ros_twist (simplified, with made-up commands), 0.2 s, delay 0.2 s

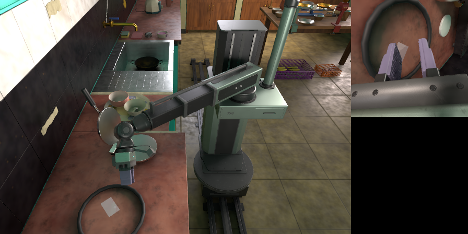R 581 -527 109, 73 10 -67, 68 -4 73, 30. Base. Camera 1083 -351 840, -76 0 -65, 0 100 0

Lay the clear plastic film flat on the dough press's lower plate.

twist: {linear: {x: 0.047, y: -0.063, z: -0.078}, angular: {x: -0.46, y: 0.72, z: 0.67}}
gripper: {position: 0.030}
cmd_vel: {linear: {x: 0.000, y: 0.000}, angular: {z: 0.00}}
